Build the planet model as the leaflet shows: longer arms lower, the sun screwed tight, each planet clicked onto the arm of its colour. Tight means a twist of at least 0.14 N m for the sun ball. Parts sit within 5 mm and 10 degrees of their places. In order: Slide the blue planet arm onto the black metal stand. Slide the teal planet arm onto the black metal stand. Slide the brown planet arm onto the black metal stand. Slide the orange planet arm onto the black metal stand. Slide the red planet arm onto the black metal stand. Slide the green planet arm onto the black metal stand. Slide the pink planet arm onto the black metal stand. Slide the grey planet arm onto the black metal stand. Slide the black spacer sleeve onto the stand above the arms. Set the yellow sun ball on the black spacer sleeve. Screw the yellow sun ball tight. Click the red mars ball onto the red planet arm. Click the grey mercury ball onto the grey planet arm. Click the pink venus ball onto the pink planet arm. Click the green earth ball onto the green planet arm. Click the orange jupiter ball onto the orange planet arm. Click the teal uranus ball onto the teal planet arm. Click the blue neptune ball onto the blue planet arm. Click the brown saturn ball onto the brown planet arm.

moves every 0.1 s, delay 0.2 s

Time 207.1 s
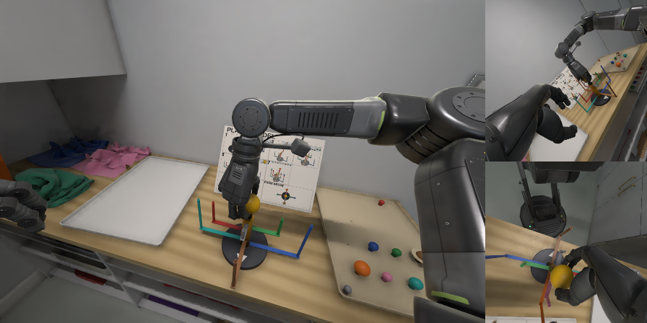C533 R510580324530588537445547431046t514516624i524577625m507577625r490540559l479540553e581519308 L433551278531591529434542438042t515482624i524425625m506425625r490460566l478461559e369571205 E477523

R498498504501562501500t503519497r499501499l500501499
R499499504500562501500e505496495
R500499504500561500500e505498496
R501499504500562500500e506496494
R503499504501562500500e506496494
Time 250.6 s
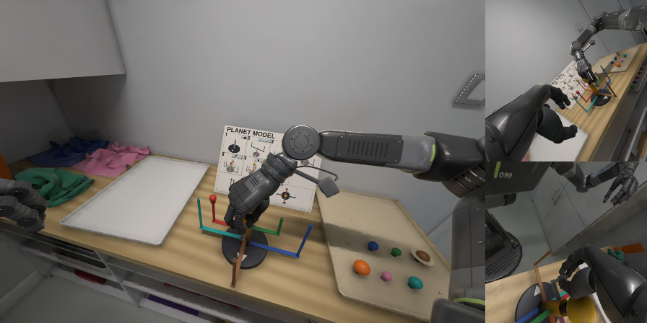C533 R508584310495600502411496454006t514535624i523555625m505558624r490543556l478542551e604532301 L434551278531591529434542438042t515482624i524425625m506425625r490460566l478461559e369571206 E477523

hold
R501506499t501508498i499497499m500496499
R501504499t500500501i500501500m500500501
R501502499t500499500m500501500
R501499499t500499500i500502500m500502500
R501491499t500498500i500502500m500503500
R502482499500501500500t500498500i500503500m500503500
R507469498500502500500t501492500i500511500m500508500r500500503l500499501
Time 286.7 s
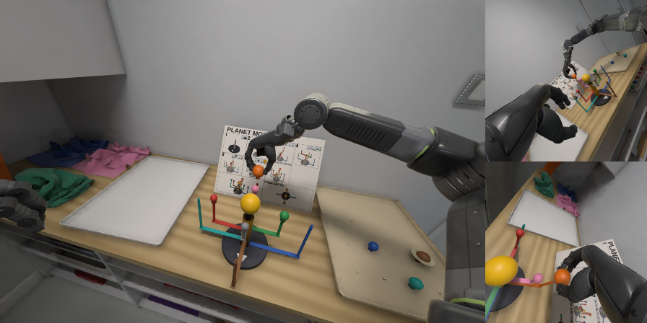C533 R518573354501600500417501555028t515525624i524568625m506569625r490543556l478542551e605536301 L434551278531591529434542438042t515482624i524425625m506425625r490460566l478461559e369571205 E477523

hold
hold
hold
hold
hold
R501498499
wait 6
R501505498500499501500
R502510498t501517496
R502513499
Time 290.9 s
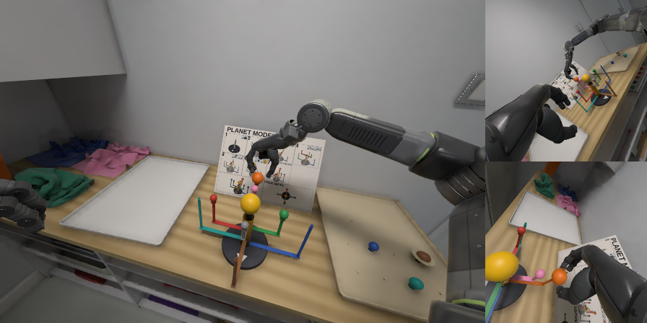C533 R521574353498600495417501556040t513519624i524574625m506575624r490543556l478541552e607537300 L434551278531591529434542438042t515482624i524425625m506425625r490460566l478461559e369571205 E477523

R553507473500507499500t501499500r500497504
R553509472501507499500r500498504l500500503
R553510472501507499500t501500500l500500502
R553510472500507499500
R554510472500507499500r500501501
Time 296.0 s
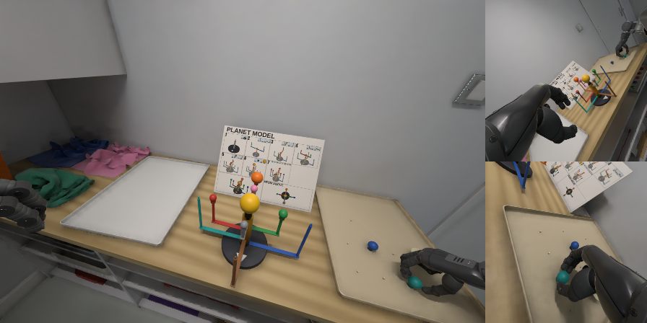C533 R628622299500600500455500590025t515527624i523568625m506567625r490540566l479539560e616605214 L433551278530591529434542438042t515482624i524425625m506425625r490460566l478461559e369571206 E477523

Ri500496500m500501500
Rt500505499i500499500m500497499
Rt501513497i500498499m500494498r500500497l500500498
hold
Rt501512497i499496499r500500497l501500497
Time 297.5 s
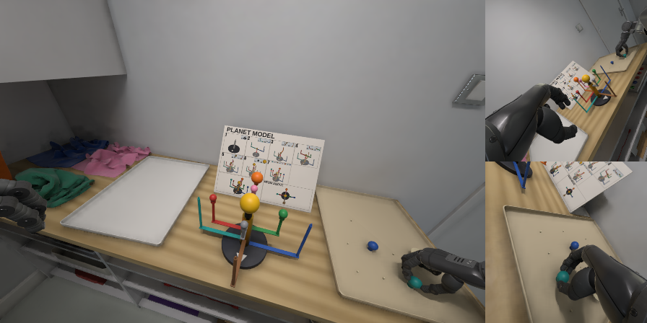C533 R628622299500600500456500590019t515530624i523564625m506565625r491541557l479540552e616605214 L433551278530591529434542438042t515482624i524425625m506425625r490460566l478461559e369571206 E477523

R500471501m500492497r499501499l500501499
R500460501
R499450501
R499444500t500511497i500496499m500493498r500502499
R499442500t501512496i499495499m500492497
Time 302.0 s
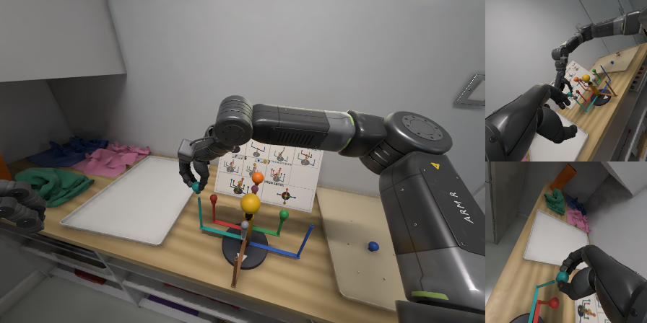C533 R475575334500600500416500554017t515531624i524562625m506564625r490543556l478542551e574530316 L434551278531591529434542438042t515482624i524425625m506425625r490460566l478461559e369571205 E477523

hold
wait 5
R502498499
R503498499
hold
hold
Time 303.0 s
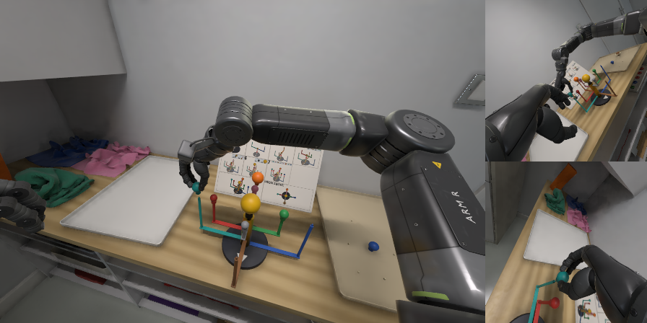C533 R475575334500600500416500554017t515531624i524562625m506564625r490543556l478542551e575529315 L434551278531591529434542438042t515482624i524425625m506425625r490460566l478461559e370571205 E477523

hold
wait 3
R501504499501500502500
R502508498502499504500
R502510498501499504500
R502508499e503500499
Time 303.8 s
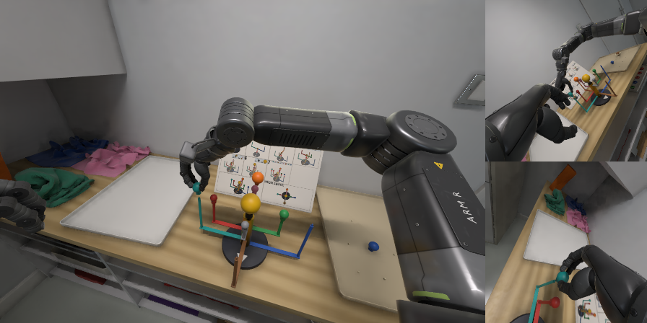C533 R475576334498600501416498554017t515531624i524562625m506564625r490543556l478542551e575530315 L434551278531591529434542438042t515482624i524425625m506425625r490460566l478461559e370571205 E477523

R501507499e500495498
R501505499t502515495i498494498e500495498
Re499497499
hold
Rt501510497i499497499m501492497
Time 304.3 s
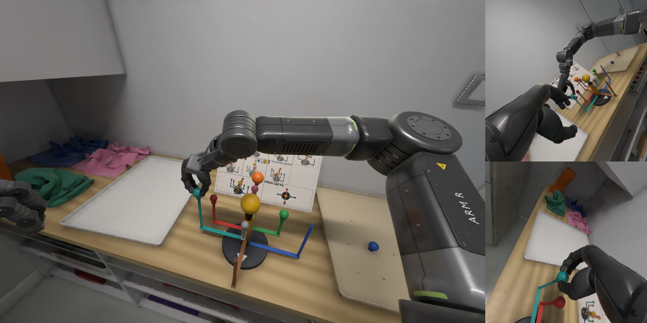C533 R475580334496600501415496553017t515531624i523562625m506564625r490543556l478542551e577530315 L434551278531591529434542438042t515482624i524425625m506425625r490460566l478461559e370571205 E477523

hold
hold
R499503499500500499500
R498506499500500497500
R499508499500500496500
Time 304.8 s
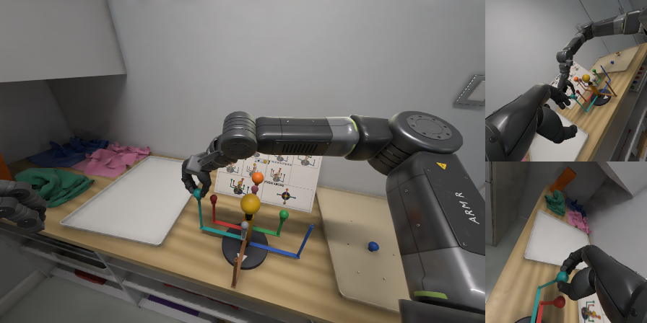C533 R475581334496600501415496553017t515531624i523562625m507564625r490543556l478542551e577530315 L434551278531591529434542438042t515482624i524425625m506425625r490460566l478461559e369571205 E477523

R500510499499500497500t501512497i500495499
R501512499499500498500t501514496m499491496
R502513499499500498500t502516495i499494498m499490496
R503512499
Rt502515496
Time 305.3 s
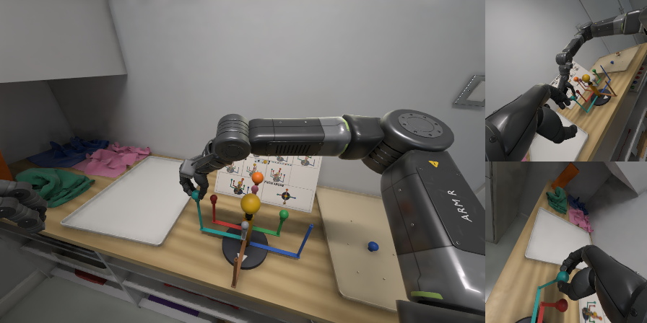C533 R474583334499600501415499553017t515531624i524562625m506565625r490543556l478542551e574529316 L433551278531591529434542438042t515482624i524425625m506425625r490460566l478461559e370571205 E477523

Ri499493498
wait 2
R504507499t501507498i499497499m500494498
R504505499t500499500i499500500m500499500
R504503499i500501500m500501500
R504500499t500498500i500501500m500502500
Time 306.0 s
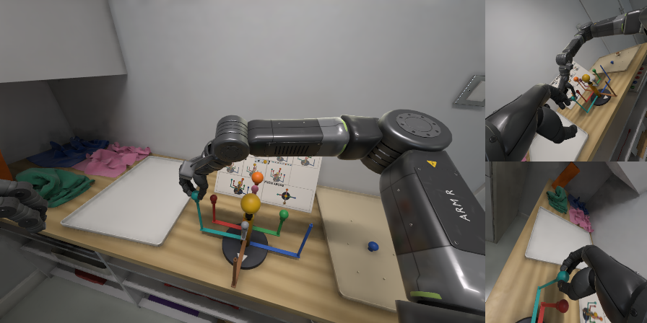C533 R474584334499600501415499553017t515532624i523563624m506565625r490543556l478542551e574529316 L434551278531591529434542438042t515482624i524425625m506425625r490460566l478461559e370571206 E477523

R503493499t500498500i500502500m500502500
R503484499t500497500i500503500m500503500
R502470499t500493500i500507500m500506500r500499504l500499503e500491496
R504460499i500505500m500504500e501488494
R516461498i500504501r500497504l501498506e512491492
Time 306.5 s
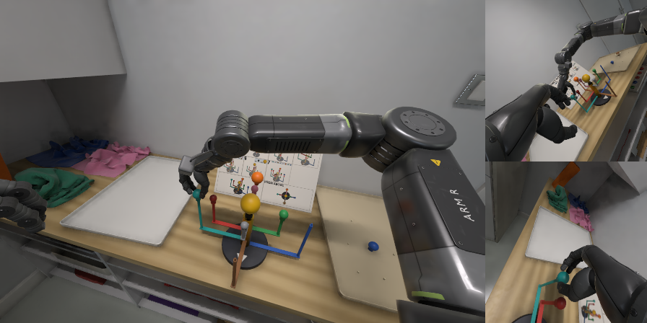C533 R474581334501600500415501553024t515528624i523566624m506568625r490543556l478542551e574528315 L433551278531591529434542438042t515482624i524425625m506425625r490460566l478461559e369571205 E477523

R532468497m500500501r500499505l500499503
R547482497r500499505l500500503
R555493496r500500504l500500502
R559499496
R559500496500501499500l501500502e548522480
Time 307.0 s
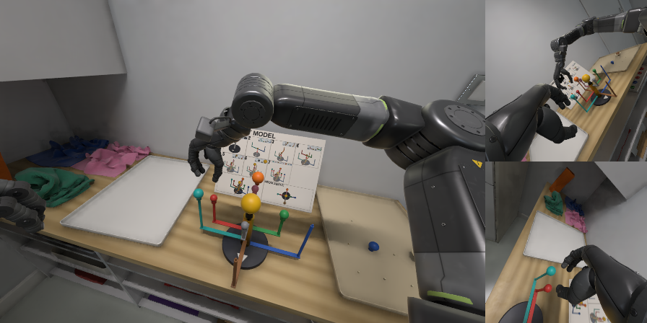C533 R485565333500600501415500553035t515522624i523572625m506572625r490540563l478540556e584524310 L434551278531591529434542438042t515482624i524425625m506425625r490460566l478461559e370571205 E477523

R559500496r500500501
R559500496l501500501
R559499496499500500500l500499501
R558500495
R558500495
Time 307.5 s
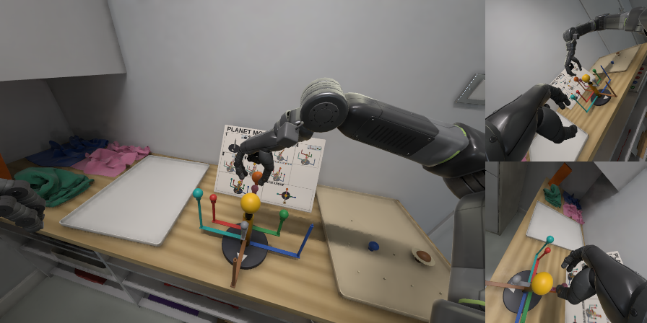C533 R514565331501600501416500554035t515522624i523572625m506572626r490540566l479540559e608535298 L434551278531591529434542438042t515482624i524425625m506425625r490460566l478461559e369571205 E477523

R559500496
R558500496
R558500496
R558500496
R558500496
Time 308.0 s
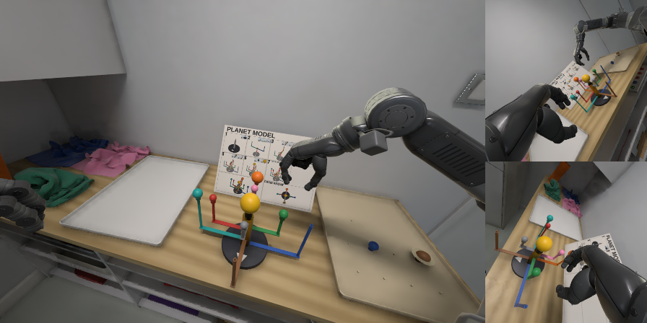C533 R543565329500600500416500554035t515522624i523572625m506572626r490540566l478539560e625550282 L433551278531591529434542438042t515482624i524425625m506425625r490460566l478461559e369571205 E477523

R558499496500501499500e511525476
R559499496e508521477
R559499496
R558500496
R558499497
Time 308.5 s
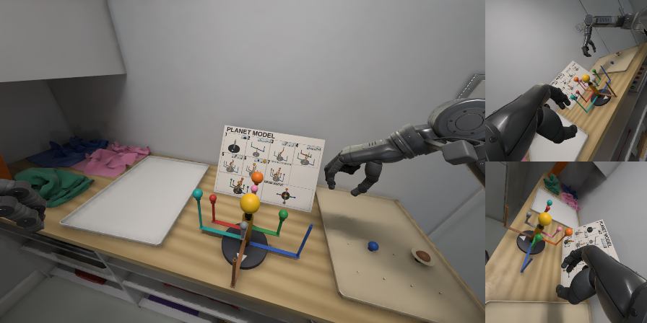C533 R572566327500600500416500555035t515522624i523572625m506572626r490540566l478539560e631565269 L433551278531591529434542438042t515482624i524425625m506425625r490460566l478461559e369571205 E477523

R559500497
R558500497
R556503496
R548515497e501508490
R538529498499501500500e501513484
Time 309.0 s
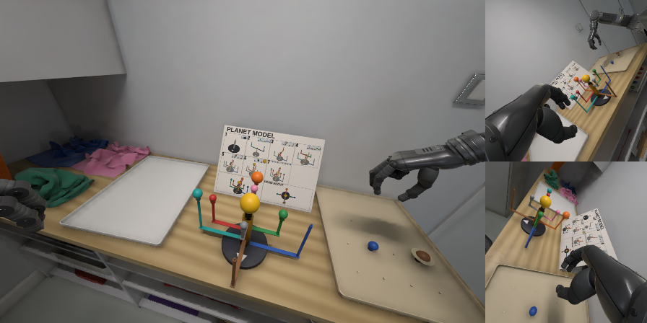C533 R601566324500600500416499555035t515522624i523572625m506572626r490540566l478539560e632573262 L433551278531591529434542438042t515482624i524425625m506425625r490460566l478461559e369571206 E477523

R523542499e501516478
R510550500
R501553500
R499553500
R499550500501500499500
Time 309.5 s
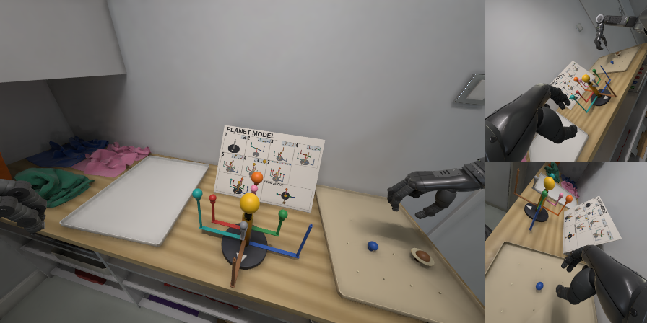C533 R617582324499600499417500555035t515522624i523572625m506572626r490540566l478539560e632580254 L433551278530591529434542438042t515482624i524425625m506425625r490460566l478461559e369571206 E477523

R499544500
R499534499
R499523499500500500500
R499511500
hold
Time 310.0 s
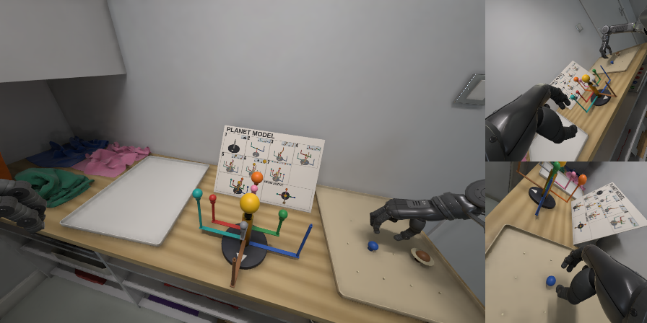C533 R617606324500600500417500555035t515522624i523572625m506572626r490540566l478539560e629590245 L433551278530591529434542438042t515482624i524425625m506425625r490460566l478461559e369571206 E477523

hold
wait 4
R498499500
hold
hold
hold
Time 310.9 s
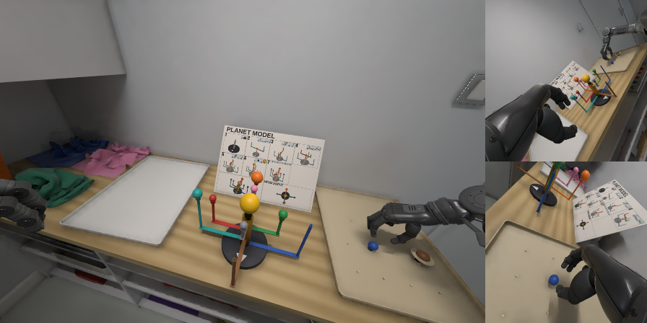C533 R617609324500600500417500555035t515522624i523572625m506572626r490540566l478539560e629591244 L433551278530591529434542438042t515482624i524425625m506425625r490460566l478461559e369571206 E477523

R499506501e501498497
R498514502
R498522501
R498525501
R499522501
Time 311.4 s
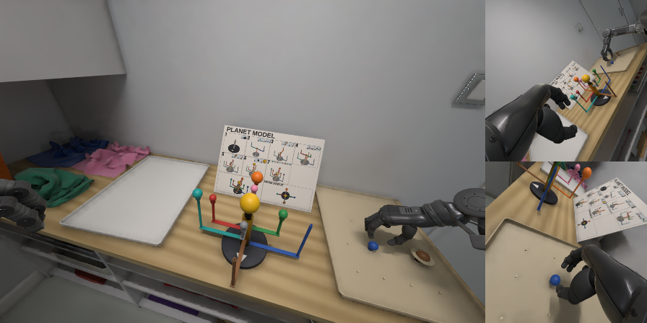C533 R617613324500600500417500555035t515522624i523572625m506572626r490540566l478539560e629591243 L433551278530591529434542438042t515482624i524425625m506425625r490460566l478461559e369571206 E477523

R500516500
R500507500
hold
hold
Rt500502501i500497500m500497500
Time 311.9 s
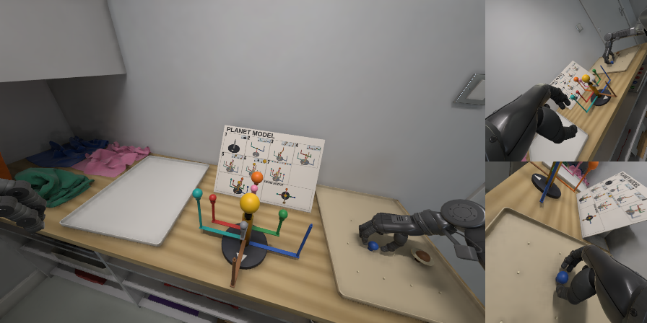C533 R617622324500600500417500555035t515522624i523572625m506572626r490540566l478539560e628594241 L433551278530591529434542438042t515482624i524425625m506425625r490460566l478461559e369571206 E477523

Rt500504501i500495500m500494500
Rt500504500i500495500
Rt500506500i500495500m500494500
Rt500506500i500495500m500494500
Ri500495500m500494500
Rt500500499i500494500m500499500
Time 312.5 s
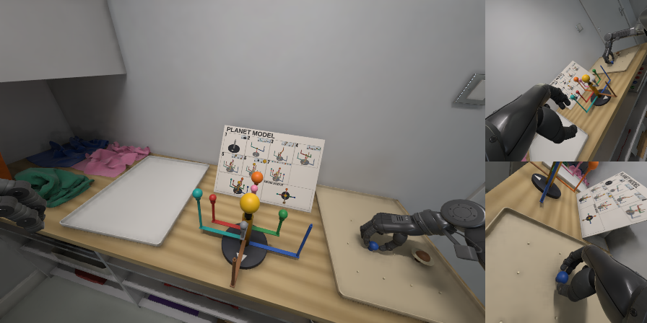C533 R617621324500600500417500555023t515527625i523565626m506565626r490540566l478539560e628594241 L433551278530591529434542438042t515482624i524425625m506425625r490460566l478461559e369571206 E477523

Rt500504499i500499500m500497499
Rt501511497i500497498m500495497r500500499l501500499
Rt502517496i499495498m500492497r500500497l501500497
Rt501515496m500493497
Rr500500497l501500497
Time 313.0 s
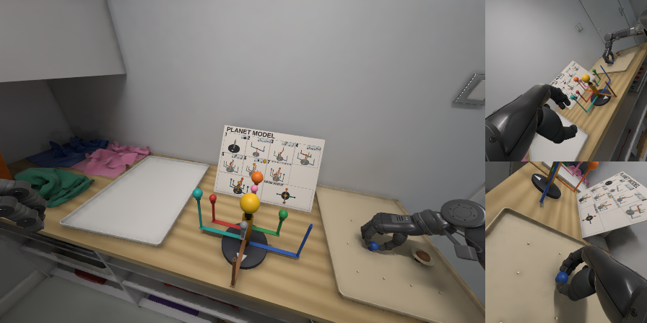C533 R617621324500600500417500555018t515529624i524562625m506563626r490540566l479539559e628594241 L433551278530591529434542438042t515482624i524425625m506425625r490460566l478461559e369571206 E477523

Rr500500497l501501497
Rt501513497r500500497
Ri499494498r500500497l500500498
Rr500500497l500500498
R499497500
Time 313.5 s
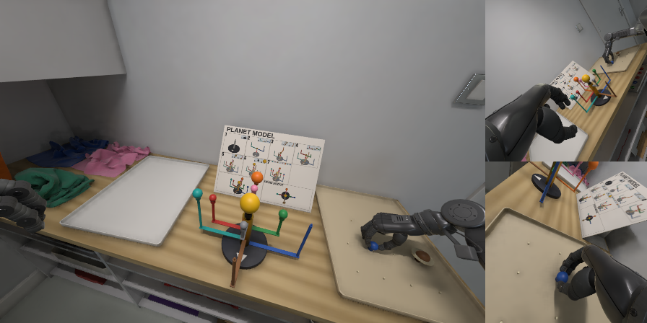C533 R617621324500600500417500555018t515530624i524562625m506563626r490540561l479540555e628594241 L433551278530591529434542438042t515482624i524425625m506425625r490460566l478461559e369571206 E477523

R499491500
R499481500r500501498l500501498
R499469500
R494458499
R486450498500499500500r499502499l500501499
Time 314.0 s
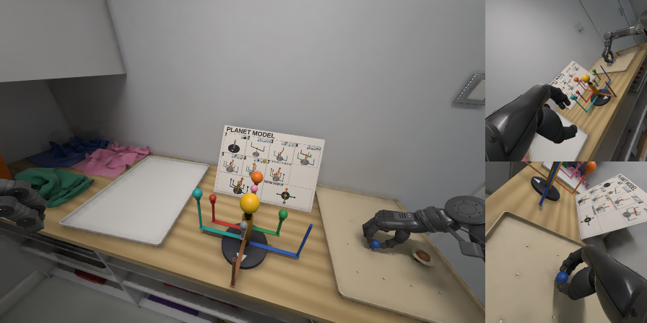C533 R616617324500600500417500555017t515530625i524562625m506563626r490540557l479540552e628593242 L433551278530591529434542438042t515482624i524425625m506425625r490460566l478461559e369571206 E477523

R475450497500498500500e505485513
R464456495500497500500t501514496m500492497e505484512
R454464493500496500500t501513496r500501499
R449470492500496500500t501514496
R447473493500496500500m499492497
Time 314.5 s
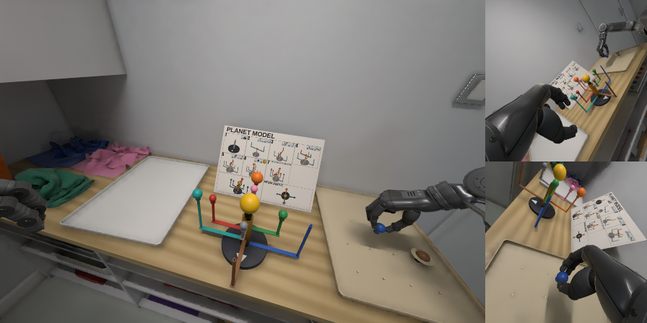C533 R605595323500600500415500553017t515530625i524562625m507563626r490542556l478541551e631587248 L433551278530591529434542438042t515482624i524425625m506425625r490460566l478461559e369571206 E477523

R446474492500496501500t501516495i499494498
R446474492499496501500t501517495i499493498m499491496
R447474492499496501500t502518494i499492497m500490496
R447474492500496500500
R446475492500496501500
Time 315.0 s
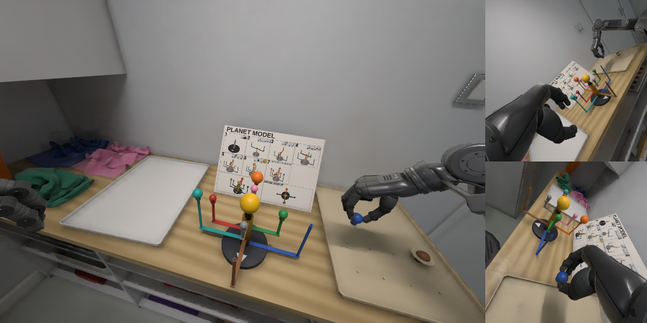C533 R579581319500600500411500546017t515530624i524562625m506563626r490543556l478541550e632580256 L433551278530591529434542438042t515482624i524425625m506425625r490460566l478461559e369571206 E477523

R448479492500496501500
R453486493500496501500
R465497494
R481508497
R494512499
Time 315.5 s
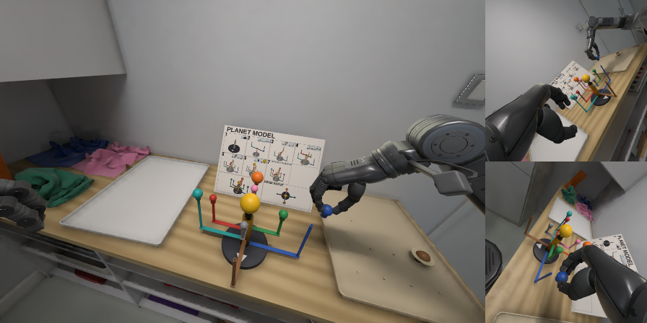C533 R554572315501600500408501540017t515530624i524562625m507563626r490543556l478541550e631566270 L433551278530591529434542438042t515482624i524425625m506425625r490460566l478461559e369571206 E477523

hold
hold
hold
hold
hold
hold
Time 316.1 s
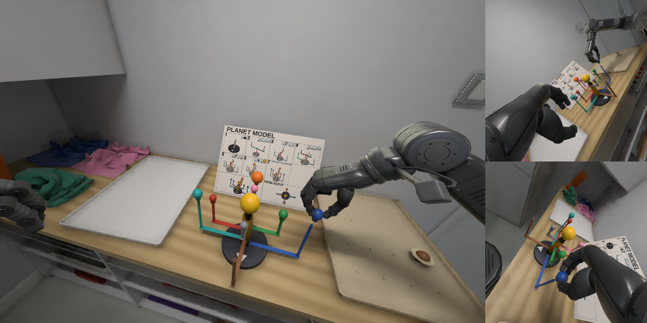C533 R551575315500600500408500540017t515530624i524562625m507563626r490543556l478541550e630565271 L433551278531591529434542438042t515482624i524425625m506425625r490460566l478461559e369571206 E477523

hold
hold
hold
R500500499
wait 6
R499504500501499499500
R499508499502499499500
R499510499
R500509499501500500500
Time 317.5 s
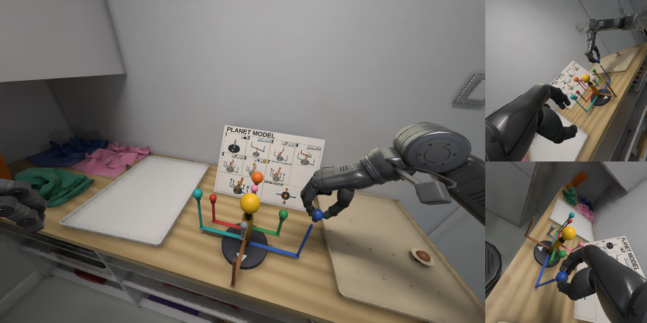C533 R551576315500600500408500540017t515530624i524562625m507563626r490543556l478541550e630565271 L433551278531591529434542438042t515482624i524425625m506425625r490460566l478461559e369571206 E477523

R500507500
R500505500e501500497
R499503500e501497497
R499501499
hold
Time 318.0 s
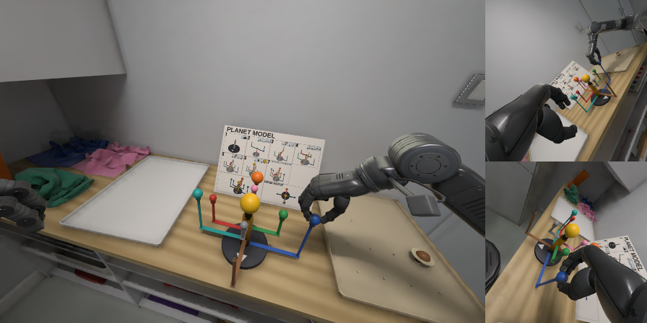C533 R551580315501600502408500539017t515530624i524562625m507563626r490543556l478541550e631567269 L433551278530591529434542438042t515482624i524425625m506425625r490460566l478461559e369571206 E477523

hold
hold
R500502499501500501500
R499506499501500502500
R499508498501500502500
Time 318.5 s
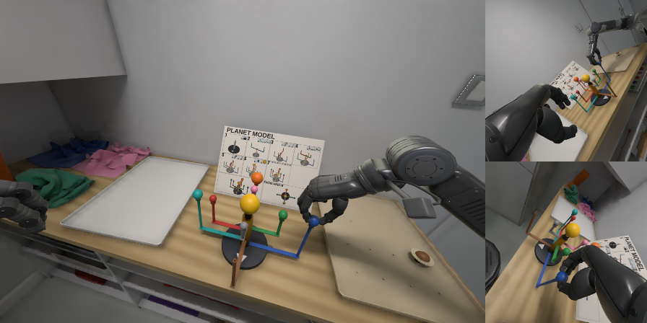C533 R551581315501600502408500539017t515530624i524562625m507563626r490543556l478541550e631567269 L433551278531591529434542438042t515482624i524425625m506425625r490460566l478461559e369571205 E477523

R499510499500500502500
R499510499
hold
hold
hold
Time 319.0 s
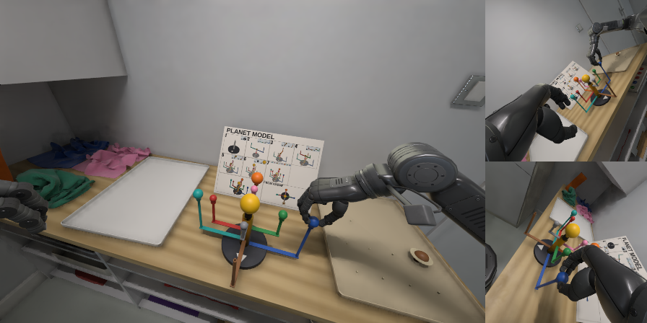C533 R550583315497600504408496540017t515528624i524560624m507561625r490543556l478541550e631570267 L433551279530591529434542438042t515482624i524425625m506425625r490460566l478461559e369571206 E477523

R498506501t501510498i499497500m500496499
R499504501t500501500i500501500m500500501
R499502500t500499500m500501500
R499499500t500498500i500502500m500502500
R500492500t500498500i500502500m500502499
R502484500t500498500i500503500m500503500
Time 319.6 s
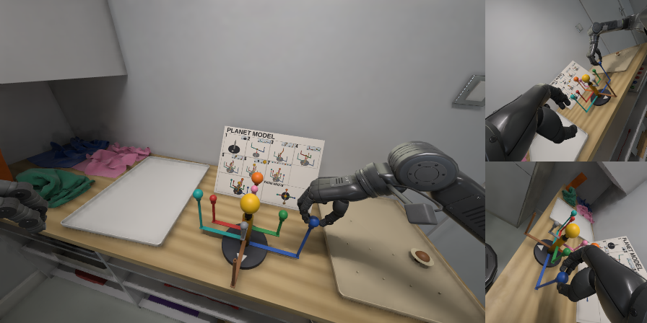C533 R550582315498600503408496540020t515527624i524562625m507563625r490543556l478541550e631569267 L433551278531591529434542438042t515482624i524425625m506425625r490460566l478461559e369571206 E477523

R504479499t500493500i500509500m500510500r500499504l501498502
R505481499t500493500i500511501m500511500l500498505
R504489499r500498507l500499504
R502495500r500499504l500499506
Ri500502500
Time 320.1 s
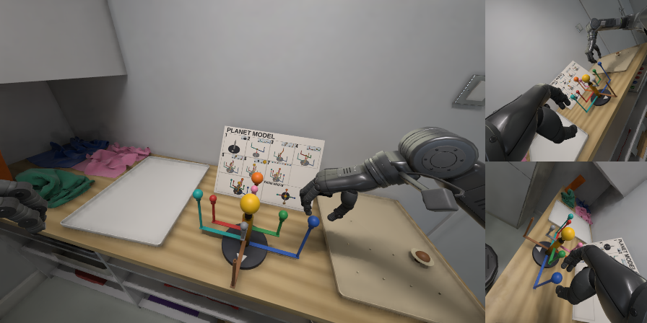C533 R552575315497600503408496540038t514520624i524572625m507574625r490542559l478539554e631568269 L433551278531591529434542438042t515482624i524425625m506425625r490460566l478461559e369571206 E477523

Rr500500502
Rr500500502l501500502
Rt501499500i500502500m500499500
Rt500493501i498509501m499491497
Rt500482501i495520501m498475479r500500501
Rt500475499i493523499m499470459
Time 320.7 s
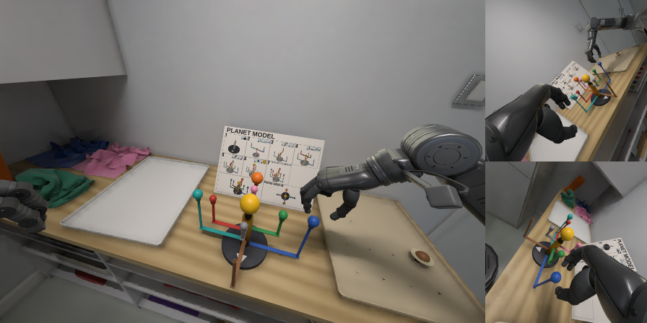C533 R552575315497600503408496540043t515518624i524576626m507575625r490541564l479539560e631567269 L433551278531591529434542438042t515482624i524425625m506425625r490460566l478461559e369571205 E477523

Rt501477498i494520497m501480459r500500501
Ri496511497m501494476
Rt500494499m501498491
Rm500500495
hold
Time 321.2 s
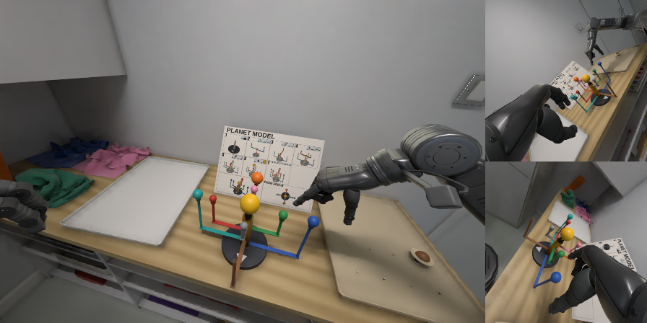C533 R552575315497600503408496540070t515488623i516605624m506543579r490541566l479539560e631567269 L433551278530591529434542438042t515482624i524425625m506425625r490460566l478461559e369571205 E477523

hold
R506496499500501500500t500505501i500495501
R514493500500502500500t500510502i500489501
R529497500500504500500t500515501i500489500
R542505500499506499500t500513500
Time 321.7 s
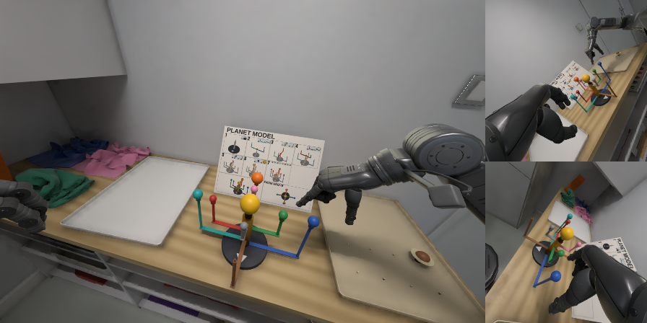C533 R554574315497600503409496540064t515491624i515598626m506543575r490541566l479539560e631568269 L433551278531591529434542438042t515482624i524425625m506425625r490460566l478461559e369571205 E477523

R551511500499508499500t500510499i500493499e503529472
R555513501499509499500t500510500i500489500
R557515501499509499500t500512500i500488500
R557514501500508499500t500512500i500488500
R557514501500508499500t500510500i500495500
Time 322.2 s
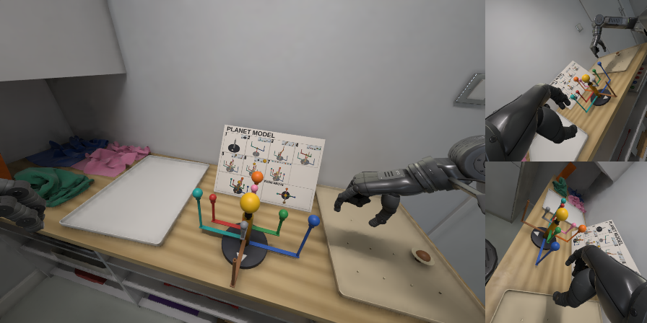C533 R577577315498600502414497551037t515510624i515582626m506543575r490541566l479539560e632579258 L433550278530591529434542438042t515482624i524425625m506425625r490460566l478461559e369571206 E477523

R557514501499509499500t500502500i500495500e497514480
R556515501499509499500t500502500e500505477
R557515500499509498500t500500499e502498476
R557515501499509498500t500507499i500492499m500500498r500500499l500501499e503494478
R557513501500509499500t500501500i500499500m501500500r500500501l500501500e503491483
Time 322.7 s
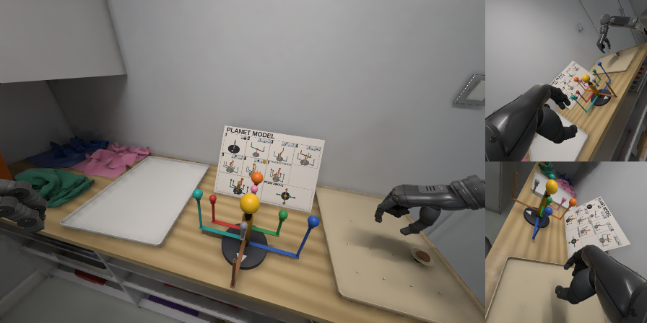C533 R605585315498600502423498563022t515520624i516573626m506543575r490541566l479539560e630588247 L433551278531591529434542438042t515482624i524425625m506425625r490460566l478461559e369571206 E477523

R556514502500508499500t500506500i500493499m500500499r500500499l500500499e502494489
R557514502500508499500t500499500i499503500m500500501r500500501l500499500e502494495
R556515502499509499500t500499500
R553517502499509499500l500500501
R543524501500507498500
